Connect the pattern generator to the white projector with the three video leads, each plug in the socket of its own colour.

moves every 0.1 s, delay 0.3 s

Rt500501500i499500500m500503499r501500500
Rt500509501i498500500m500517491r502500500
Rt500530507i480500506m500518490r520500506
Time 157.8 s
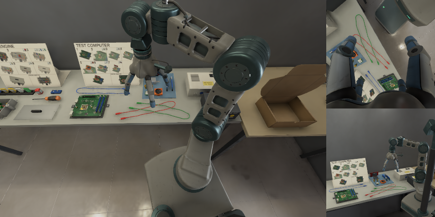C556 R481603346500600500404500473161t500407658i593500658m500593658r407500658e541547309

Rt500536506i480500506m500518489r520500506
Rt500536502i480500505m500517488r520500505
Rt500535497i485500502m500515488r515500502
Rt500534493i489500501m500511490r511500501
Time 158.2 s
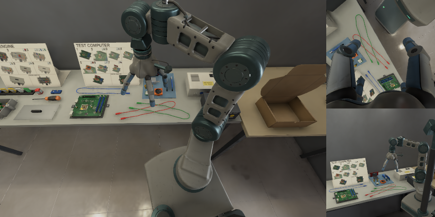C556 R481603346500600500404500473161t500426662i583500661m500608650r417500661e541547309

Rt500533489i491500500r509500500
Rt500531485i492500499m500503497r508500499
Rt500528483i493500499r507500499
Rt500523485i493500499r507500499
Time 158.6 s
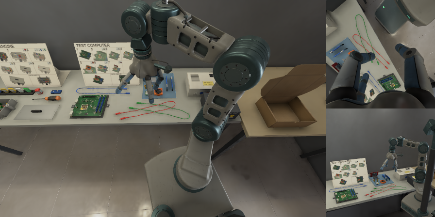C556 R481603346500600500404500473133t500472659i565500664m500624637r435500664e541547309

Rt500519486i493500499r507500499
Rt500517486i493500498r507500498
Rt500516486i494500498r506500498
Rt500513488i494500498r506500498 B500500495
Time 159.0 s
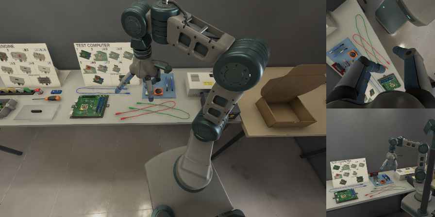C556 R481603346500600500404500473100t500507639i556500663m500625636r444500663e541547309

Ri494500497r506500497 B500500484
Ri494500497r506500497 B500500468
R501500501i494500497r506500497 B500500452
B500500441
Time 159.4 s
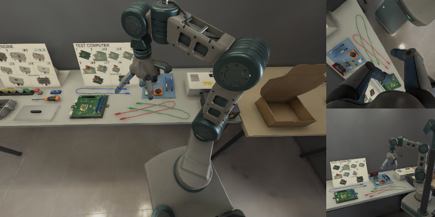C556 R481603346500600500404500473080t500526623i549500661m500625636r451500661e541547309

B500500434
R501500500 B500500431
Ri499500500r501500500 B500500432
B500500436
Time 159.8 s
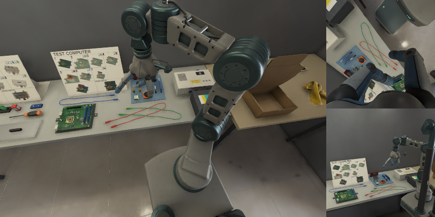C556 R481603346500600500404500473079t500528621i542500658m500625636r458500658e540547310

B500500444
B500500456
B500500470
R499500499 B500500486
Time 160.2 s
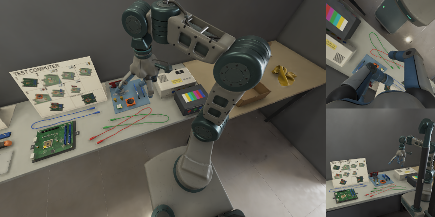C556 R481603346500600500404500473079t500528621i541500657m500625636r459500657e540547309

R498500499 B494500497
B482500501
B467500501
B454500501
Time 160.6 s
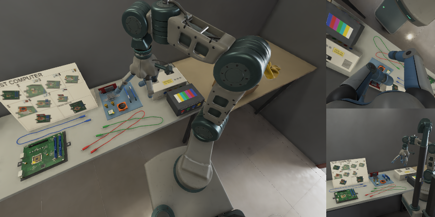C556 R481603346500600500404500473079t500528621i541500657m500625636r459500657e541547309

B448500500
B448500500
B454500500
B465500500
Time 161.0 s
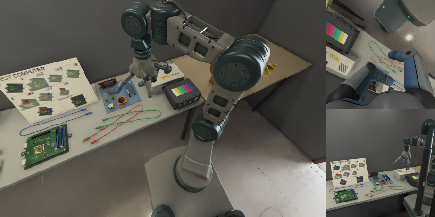C556 R481604346500600500404500473079t500528621i541500657m500625636r459500657e540547312

B480500499
hold
hold
R500501501
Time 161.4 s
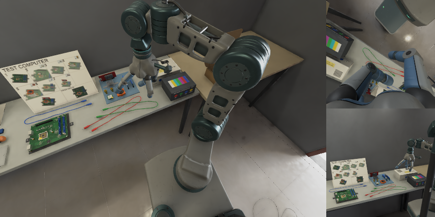C556 R481603346500600500404500473079t500528621i541500657m500625636r459500657e541547311

hold
hold
hold
hold
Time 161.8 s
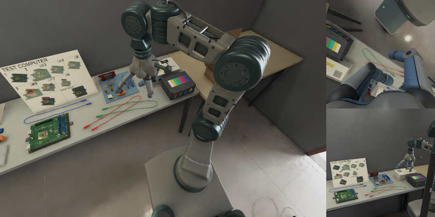C556 R481603346500600500404500473079t500528621i541500657m500625636r459500657e541547309

R499501503500501500500
R496504510500505501500
R491508522500512502500
R488513536499518503500
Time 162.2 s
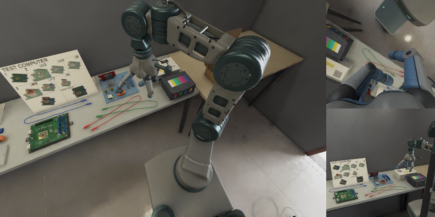C556 R481603346500600500404500473079t500528621i541500657m500625636r459500657e541547309

R487519549499523503500
R489525562500528504500
R496531573501532505500e482513536
R505537581502535505500e486518541
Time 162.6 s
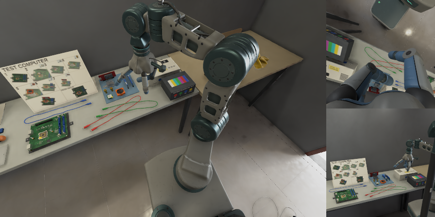C556 R477608357497600499400497493079t500528621i541500657m500625636r459500657e537547314

R516543585503537505500e490522543
R526547585504537504500e495524542
R535548580504535503500e500526541
R542546571504532503500e506526537
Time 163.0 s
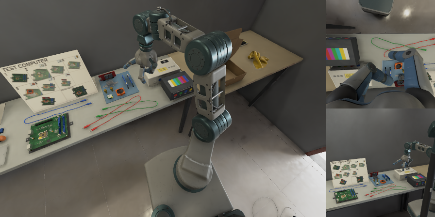C556 R477622388491600502409491540079t500528621i541500657m500625636r459500657e528553329

R544543560504528502500e509525531
R541536547504523501500e510522524
R533528533504518501500e510516516
R522517520503511500500
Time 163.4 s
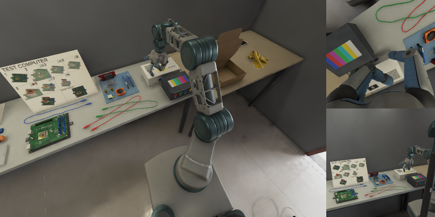C556 R492642420490599510438486578079t500528621i541500657m500625636r459500657e527564347

R510507509502505500500
R502502502
hold
hold
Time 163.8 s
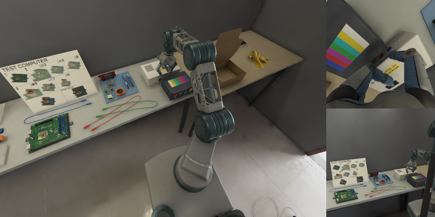C556 R504652432492599515457483589079t500528621i541500657m500625636r459500657e531572356

R499504501500500499500
R499509502499501499500
R498513503498501499500
R499515503498501499500
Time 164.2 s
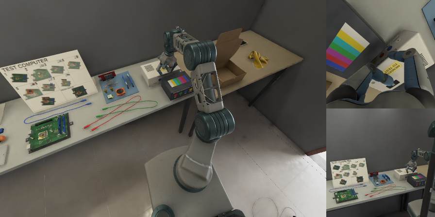C556 R505653433492598516458483589079t500528621i541500657m500625636r459500657e531572356

R499516502499501499500
R500516501
R501514500
R500510500
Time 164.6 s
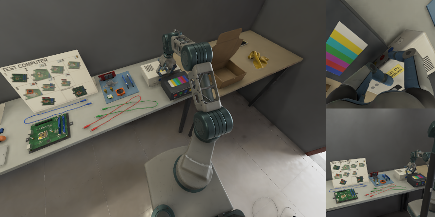C556 R504658434494599513459486590079t500528621i541500657m500625636r459500657e529575358

R500505500
hold
hold
hold
